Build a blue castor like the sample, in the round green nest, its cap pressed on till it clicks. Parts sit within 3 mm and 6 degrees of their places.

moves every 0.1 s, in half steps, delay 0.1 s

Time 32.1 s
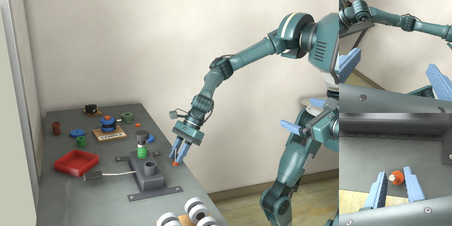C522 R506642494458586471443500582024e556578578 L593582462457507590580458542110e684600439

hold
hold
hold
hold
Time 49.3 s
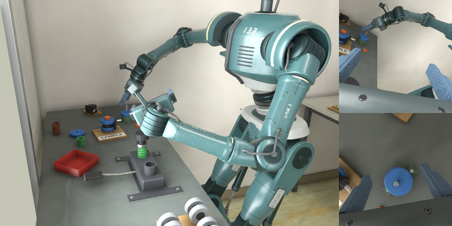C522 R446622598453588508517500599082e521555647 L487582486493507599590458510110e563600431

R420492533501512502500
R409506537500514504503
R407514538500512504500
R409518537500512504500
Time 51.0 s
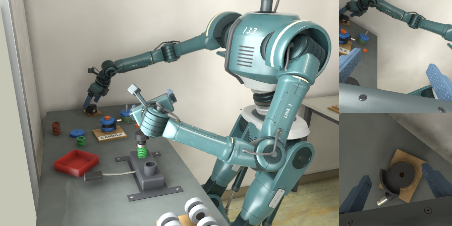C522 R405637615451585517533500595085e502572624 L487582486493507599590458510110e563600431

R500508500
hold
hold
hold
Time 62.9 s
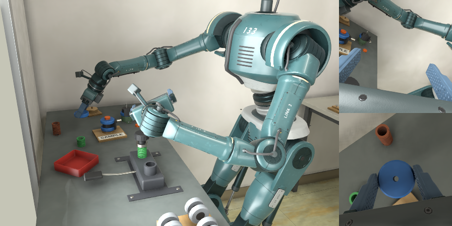C522 R412623560448585505510500599058e494573609 L487582486493507599590458510110e563600431

R573488569500530500500e532490569
R576494570499532498500
R576498570501532497500
R576498570502532499500
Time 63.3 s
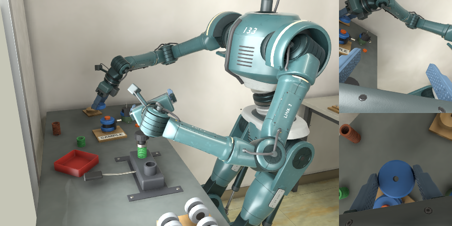C522 R428620575451585517533500594058e501571624 L487582486493507599590458510110e563600431

R577498572500530500500
R576500570499528498500
R571502566501524497500
R561504556502518499500
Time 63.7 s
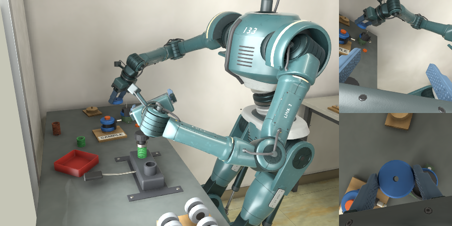C522 R444619590455585527552500585058e511567637 L487582486493507599590458510110e563600431

R543512540500512500500
R523518521
R509514509
hold
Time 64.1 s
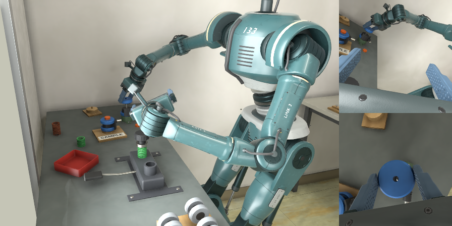C522 R451622596457585529557500582058e516564641 L487582486493507599590458510110e563600431

hold
R500500500
R500504500
R500508500
R500510500
R500510500
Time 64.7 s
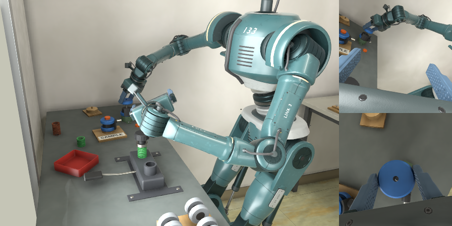C522 R451623596457585529557500583058e516565641 L487582486493507599590458510110e563600431

R500512500
R500512500
R500510500
R500510500
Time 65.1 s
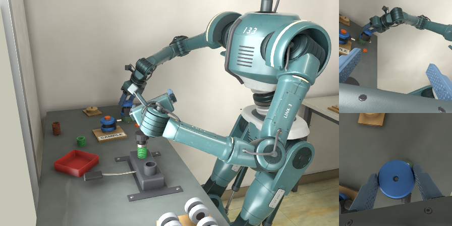C522 R451626596457585529556500583058e516566641 L487582486493507599590458510110e563600431

R500510500
R499510498
R499510498
R500508500
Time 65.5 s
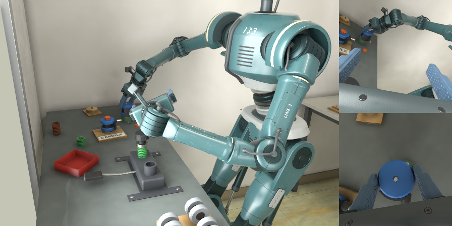C522 R451628596457585529556500583058e516567640 L487582486493507599590458510110e563600431

R500504500
R500502500
hold
hold
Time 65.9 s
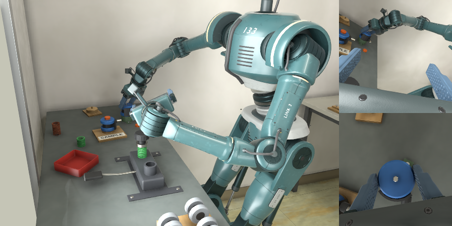C522 R451629596457585529556500583058e516567640 L487582486493507599590458510110e563600431

R500500500500500500514
hold
hold
hold
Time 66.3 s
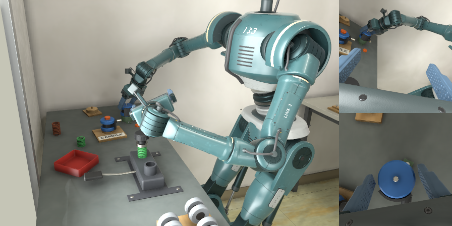C522 R451629596457585529556500583072e516567640 L487582486493507599590458510110e563600431

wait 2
R502480499
R506460494
R517458481499502498500
R532470466499506498490
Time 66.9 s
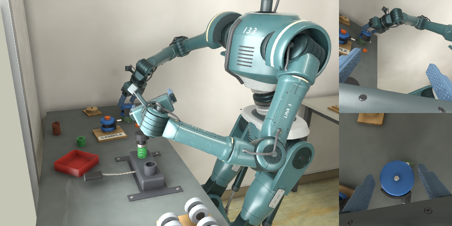C522 R452624595457585529557500582072e515565641 L487582486493507599590458510110e563600431

R548490446498510497500e480520477
R559510433497516495489e472536463
R560528435497518495500
R552536441497514495500
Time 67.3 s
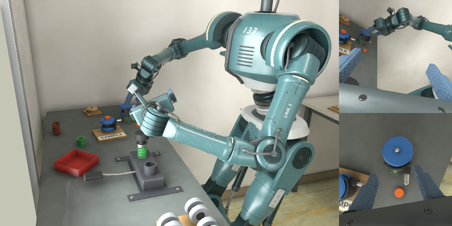C522 R463623582462587531564500577060e511572633 L487582486493507599590458510110e563600431

R538534458498508497500
R524526473499504498500e492516482
R511514487
hold
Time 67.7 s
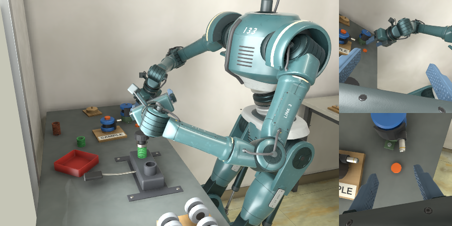C522 R471629574466588533568500573060e509577628 L487582486493507599590458510110e563600431

hold
hold
R494518506500500500492
R486536512500500500477
